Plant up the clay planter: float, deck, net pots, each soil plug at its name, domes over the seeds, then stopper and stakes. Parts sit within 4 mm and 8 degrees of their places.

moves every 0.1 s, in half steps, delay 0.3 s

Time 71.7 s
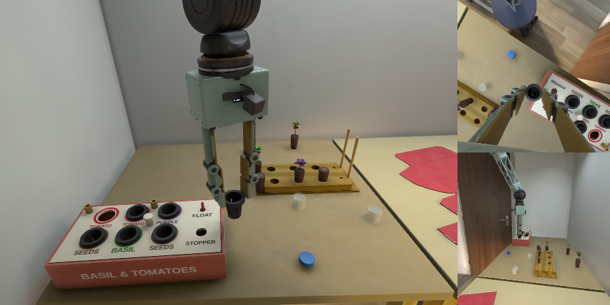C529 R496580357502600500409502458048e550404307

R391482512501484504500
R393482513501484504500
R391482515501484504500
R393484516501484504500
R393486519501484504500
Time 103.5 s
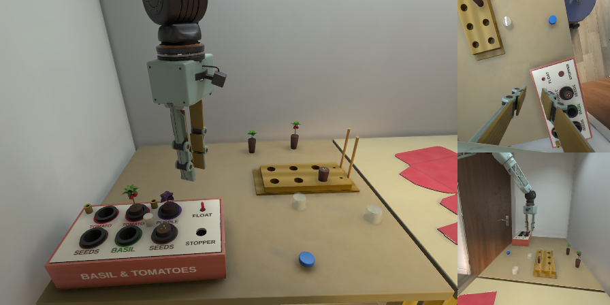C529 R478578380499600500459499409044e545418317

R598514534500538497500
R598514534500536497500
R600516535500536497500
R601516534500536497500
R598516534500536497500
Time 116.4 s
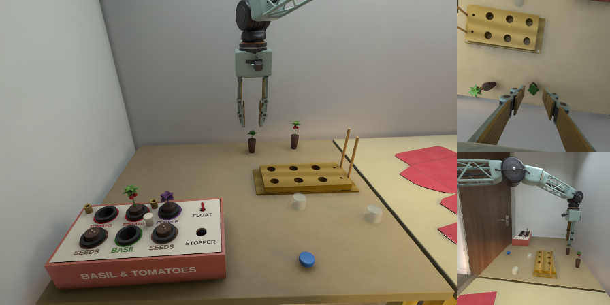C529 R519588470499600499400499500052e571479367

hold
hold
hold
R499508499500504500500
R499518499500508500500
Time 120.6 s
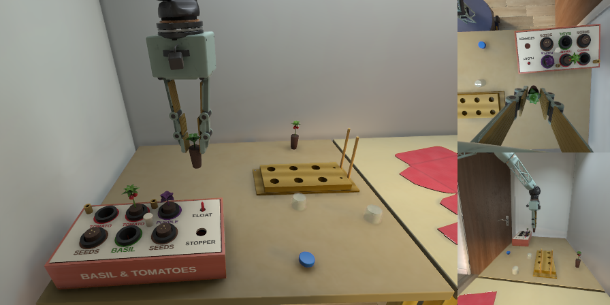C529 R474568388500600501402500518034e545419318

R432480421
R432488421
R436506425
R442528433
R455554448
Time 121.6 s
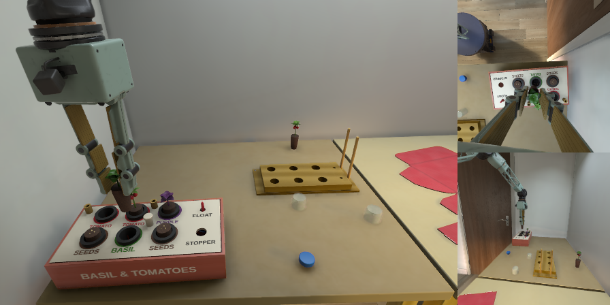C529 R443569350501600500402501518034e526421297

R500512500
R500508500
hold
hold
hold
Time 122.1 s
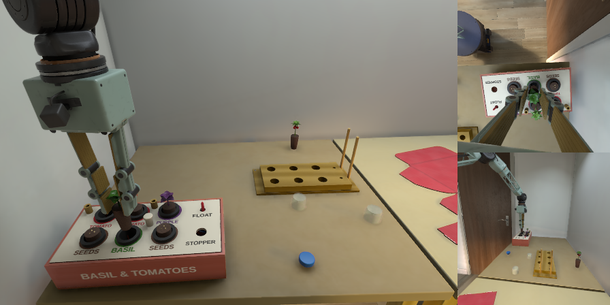C529 R442578349500600500402500518034e523426298

R500510500
R500522500
R500540500
R500552500
R501552499
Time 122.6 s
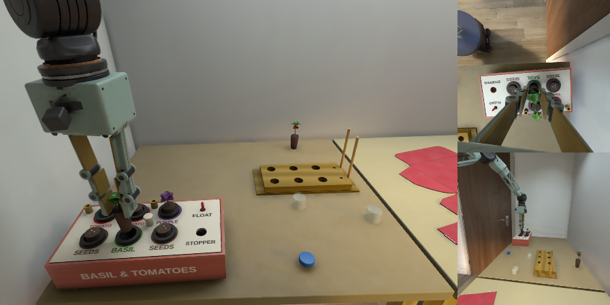C529 R442580349500600500402500518034e523426298

R501546499
R500530500
R500520500
R500510500
hold
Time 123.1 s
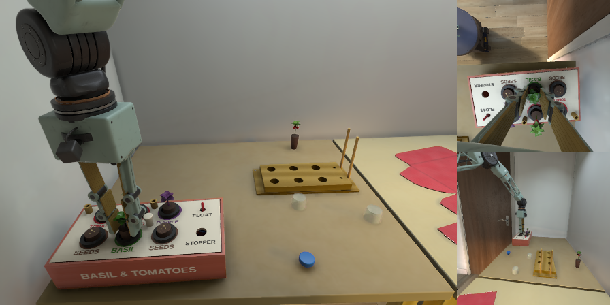C529 R442593349500600499402501518034e520434300

hold
R500500500500500500510
hold
hold
hold
hold
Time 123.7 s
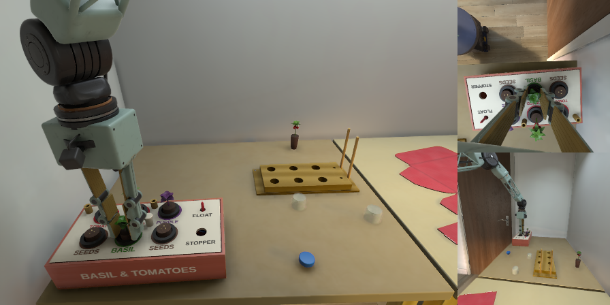C529 R442594349500600500402500518034e519435300

hold
R500492500
R500480500
R501458501
R503432503
R514416514500500500508
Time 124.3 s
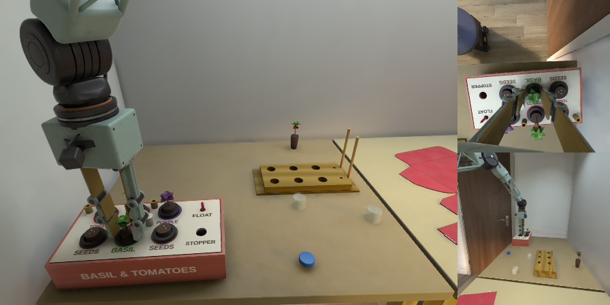C529 R442594349500600500402500518044e519435300

R532418533
R550440554
R565466571499498499500
R574486579499496499500
R576500582499496499500
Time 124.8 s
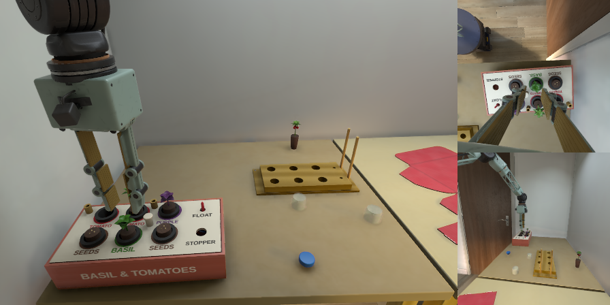C529 R445576352499600501402499518044e526423299

R575504581501496499500
R576504582501496499500
R576506579
R578508581501498499500
R578506581501496499500
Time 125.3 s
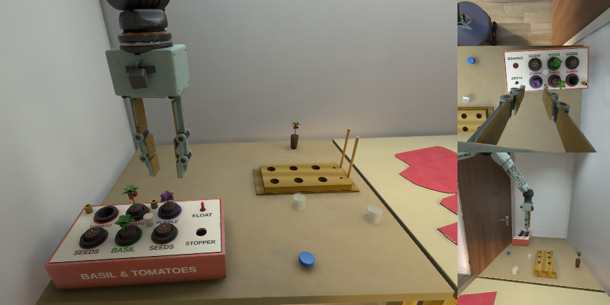C529 R465572373499600500401499515052e539419311

R576506582501496499500
R576506582501496499500
R576506582
R576506582503498497500
R576508579503496497500
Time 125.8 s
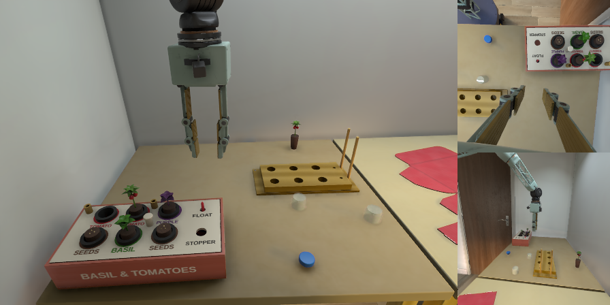C529 R486574395499600499401499512052e551420325

R575508581
R576506582501498499500
R576506582501496499500
R576508579503496500500
R576506579503496500500
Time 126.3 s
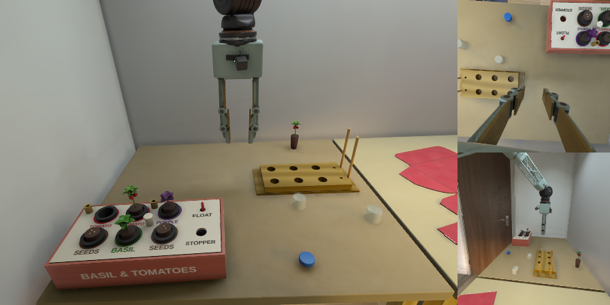C529 R507575417500600499400500509052e563424338

R576506582
R576508582501498499500
R575506581504496499500
R578506581504496499500
R576506582
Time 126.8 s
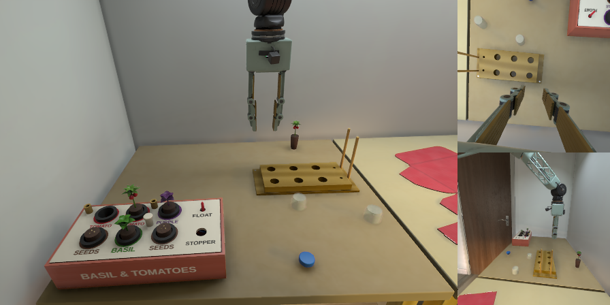C529 R528577440499600499400499505052e575432351

R575508581501498499500
R571508577503496500500
R563508570
R553508557503498500500
R536510538
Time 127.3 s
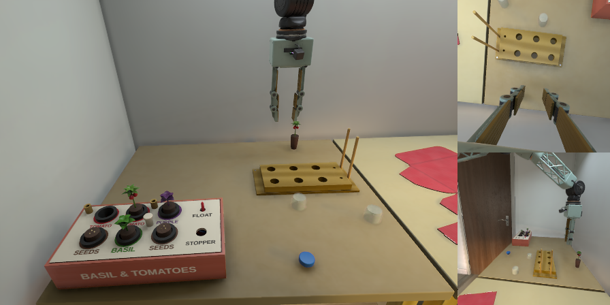C529 R549578462500600498400500502052e588445363

R520514522
R507514510
R500512503
hold
hold
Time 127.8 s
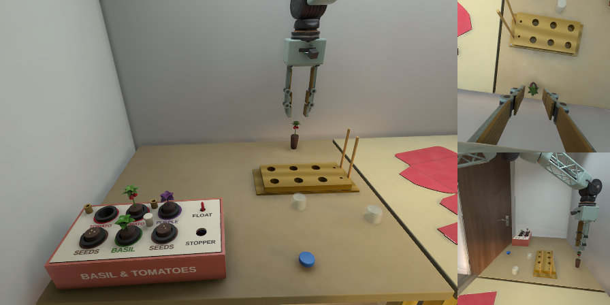C529 R562581475499600498400499500052e596456370

R500500500501500499500
hold
hold
R500510500
R500526500500498500500
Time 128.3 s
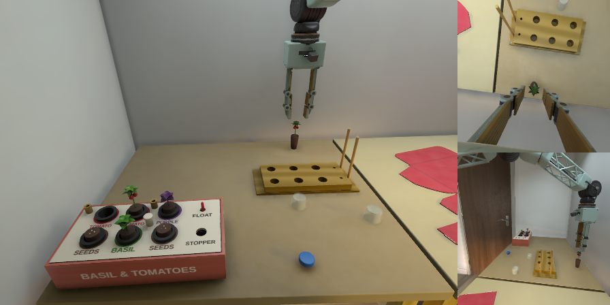C529 R562583475500600500400500500052e595456370

R500552500500496500500
R500570500500496500500
R499574499500496500500
R499560501501496501500
R500542500
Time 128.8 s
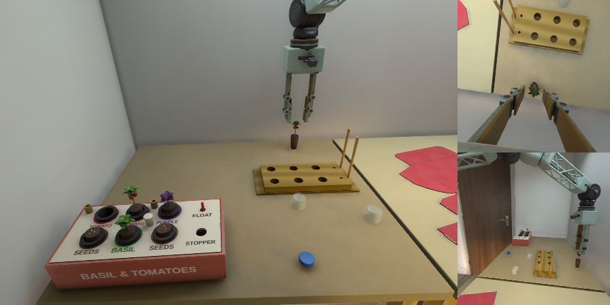C529 R562588475500600500400500499052e595459371

R501526499501500501480
R500512500
R500504500
hold
hold
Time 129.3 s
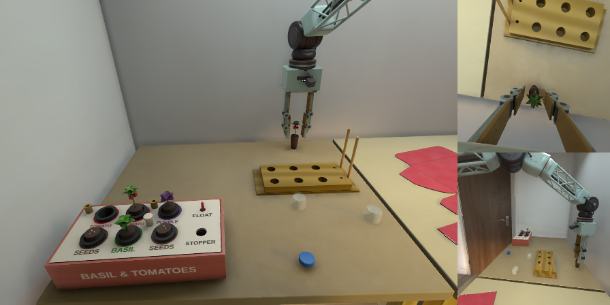C529 R562603475500600499400500496052e594468374

hold
hold
hold
R499488499
R494474497
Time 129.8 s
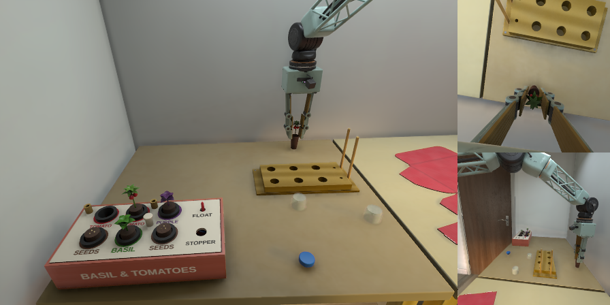C529 R562604475500600500400500496033e594468374

R479456485500496500500
R458450468499494499500
R437452450500490497500
R424466438499486499500
R417474434499486499500
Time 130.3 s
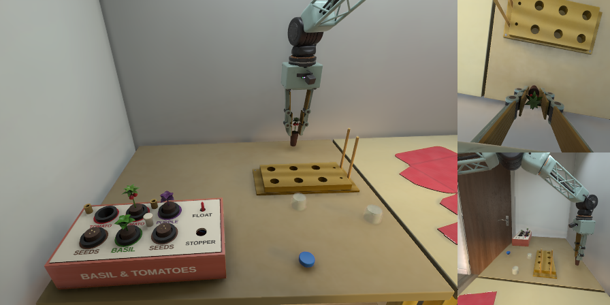C529 R560599474499600500400499495033e593463372

R417474434499486499500
R417472434497486500500
R417472434499484501500
R418474435499484501500
R417472434497486500500
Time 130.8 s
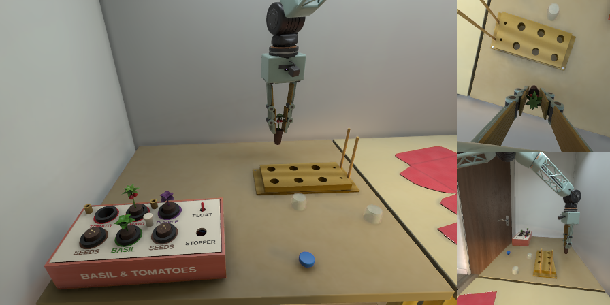C529 R539589458500600501401501484033e581448362

R415474435497486500500
R415474435497486500500
R418474435497486500500
R417476436497484500500
R417474434497484503500
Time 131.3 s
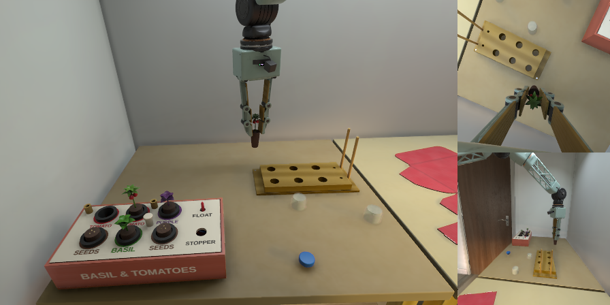C529 R517581440500600501405501470033e568438350

R417474434497486503500
R418474435499486501500
R415474435499486501500
R417474434497486500500
R418474435497486500500
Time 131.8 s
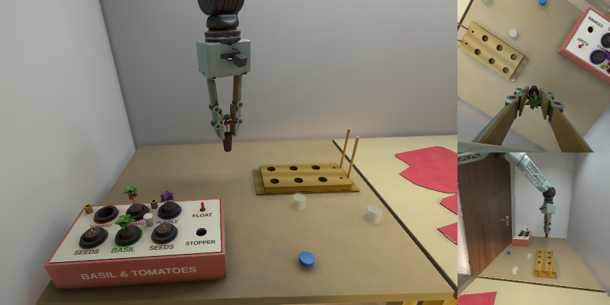C529 R494574422500600501410500457033e556433339

R417476436499486501500
R417474434499486501500
R417474434499484501500
R417476434499484501500
R417476434499486501500
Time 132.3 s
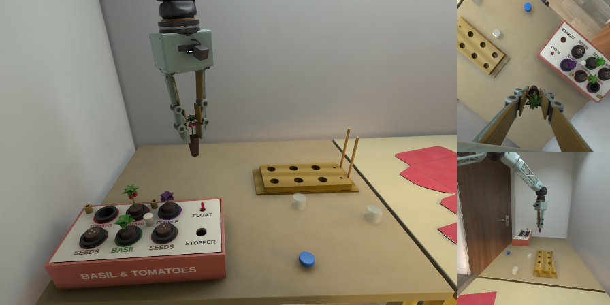C529 R471567404501600500417501445033e543431327

R415478435499486501500
R415486435499486501500
R417494434499486501500
R418510435499488501500
R423528439499492501500
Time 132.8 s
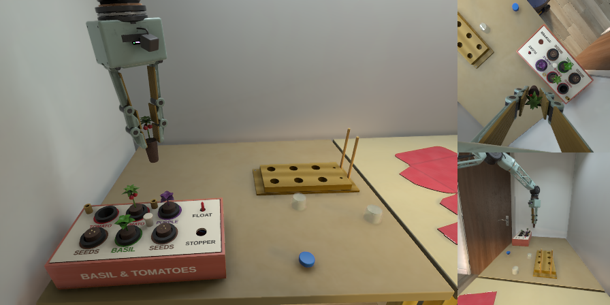C529 R448560386501600500425501434033e532432315

R435550452500496503500
R454564464500498503500
R473564479
R487556490
R496536499
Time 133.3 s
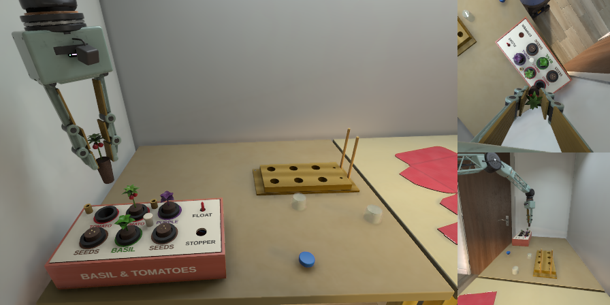C529 R427565369501600500432501427033e519443306

R499522499
R500512500
R500508500
hold
hold
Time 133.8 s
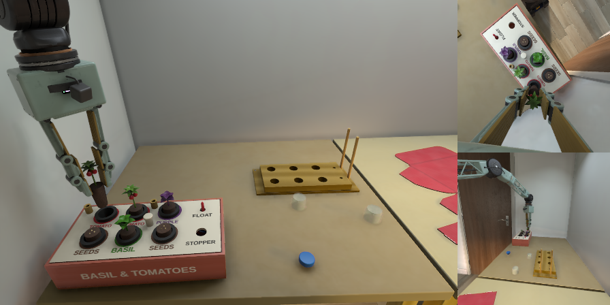C529 R423578366501600500432501427033e515450306

hold
R500508500
R501522499
R501542499
R500554500
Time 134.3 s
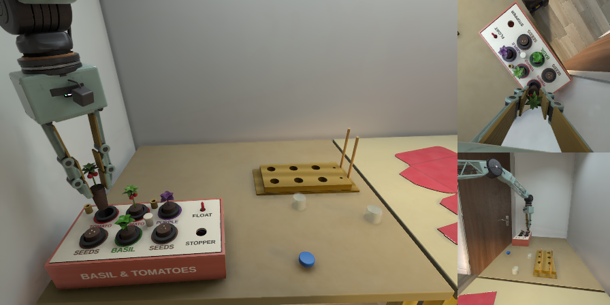C529 R423579366500600500432500427033e515450306

R499554501
R500544500
R500528500
R500520500
R500512500
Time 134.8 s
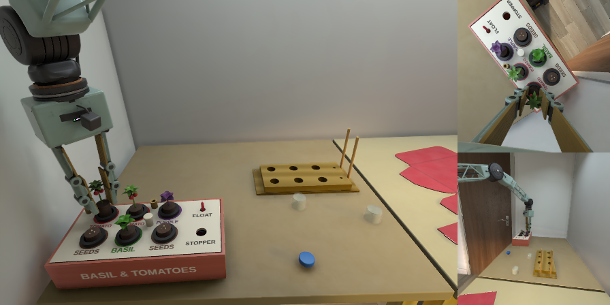C529 R423591366501600500432500427033e513456307

hold
hold
R500500500500500500510
hold
hold
hold
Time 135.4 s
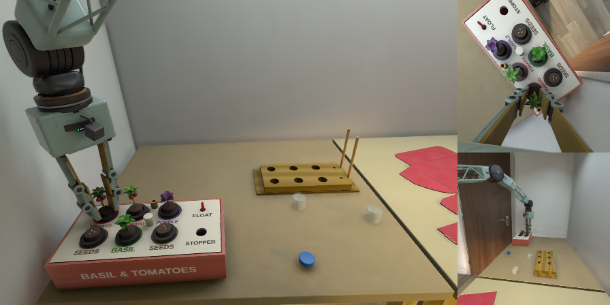C529 R423595366500600500432500427033e512459308

R500492500
R500480500
R500456500
R500432500
R507412501
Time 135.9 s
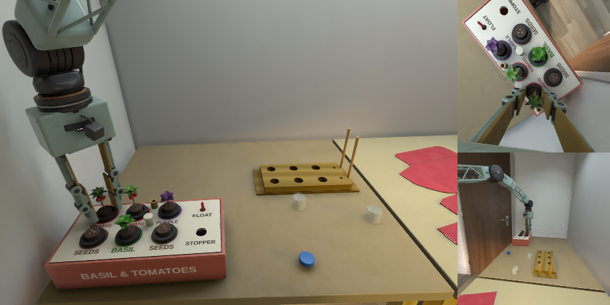C529 R423594366500600500432500427044e512458308

R517406503
R540424508499502499514
R570452514499508499500
R594482521499512499500
R605504521499514499500
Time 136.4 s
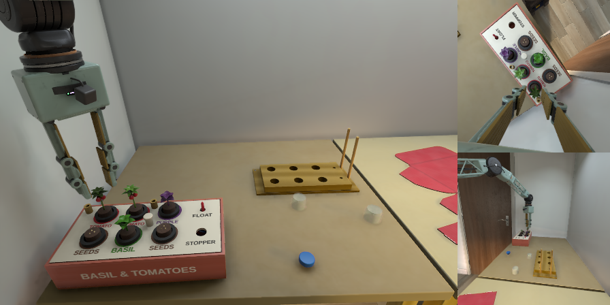C529 R425575366500600501432500427044e516446306

R605520521499514499500
R606526522497514497500
R606526522497514497500
R605528521500514497500
R606526519500516497500
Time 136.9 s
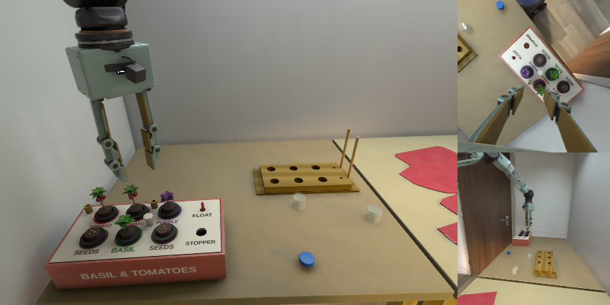C529 R449571371499600501425499434058e531426309

R606526519499516496500
R606526522499514496500
R606528522499514496500
R605528521500514497500
R605528521500514497500
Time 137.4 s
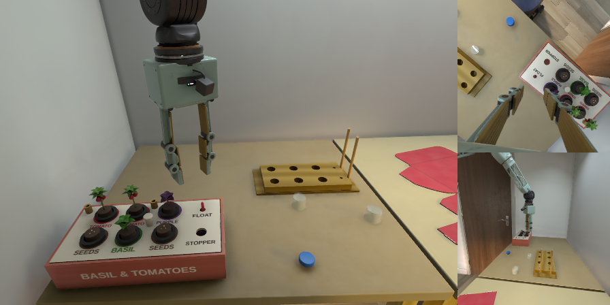C529 R478579377498600500416499446058e544417315

R606526522500516497500
R606528522500516497500
R605528521500514497500
R605528521499514496500
R602526521499514496500
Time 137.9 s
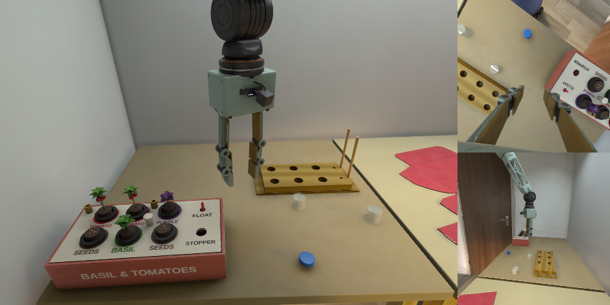C529 R507586382498600500409498458058e558412324

R598528519500514497500
R584530514501512496500
R561536512501508496500
R533534506
R516528504
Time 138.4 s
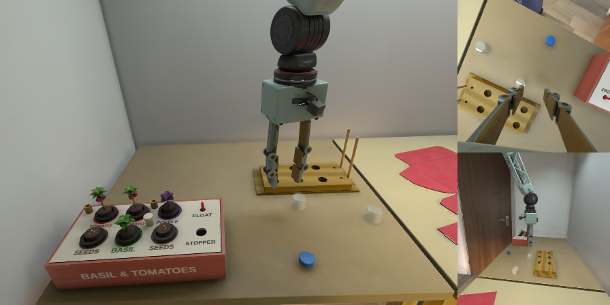C529 R535594388498600499404498471058e572411333

R506518500
R501510499
R500504500
hold
hold
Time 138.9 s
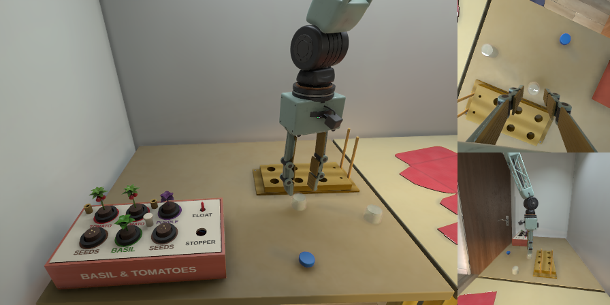C529 R545602390500600500403500474058e575415339

hold
R499512499
R500526500
R500542500
R500548500
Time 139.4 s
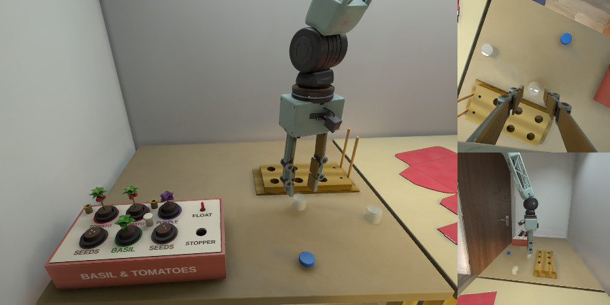C529 R545603390500600500403500474058e574416339

R499540501
R500526500501500501480
R500510500
R500504500
R500502500
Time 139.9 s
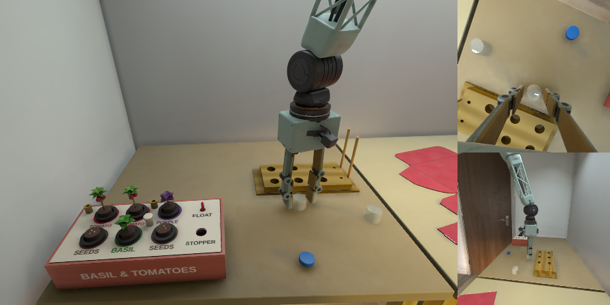C529 R545613390500600500403500474058e572423343

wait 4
R500488500
R496474496
R483450486499498499500
R466438472499496499500
R443442456499492499500
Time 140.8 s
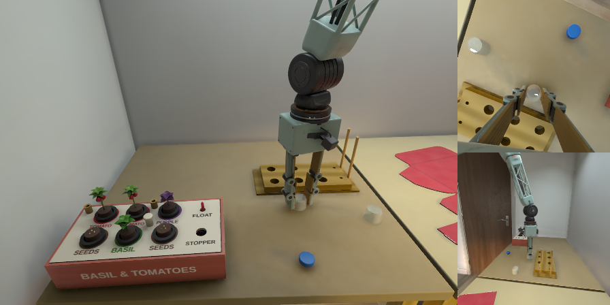C529 R545613390500600500403500474041e572424343

R424456443499488499500
R414468439499484499500
R410472438497484500500
R408474442497484503500
R406476445497484503500
